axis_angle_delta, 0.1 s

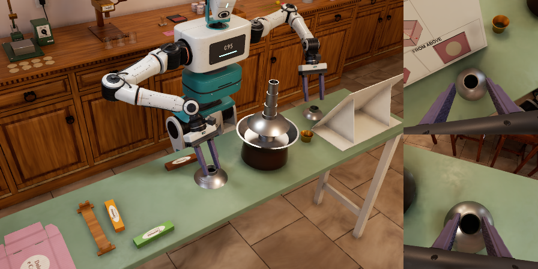R 453 -324 48, 47 3 -88, 5 -100 0, 48. L 376 376 83, 43 -20 -88, -42 -91 0, 70. Base. Camera 1307 -1021 1017, -64 49 -59, 60 80 0

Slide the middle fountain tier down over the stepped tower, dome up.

right position: 0.0 0.0 0.1; rotation: 0.11 -0.83 0.55 0.1; gripper: 3.8
left position: 0.0 0.0 0.0
base: 0.0 0.0 0.0
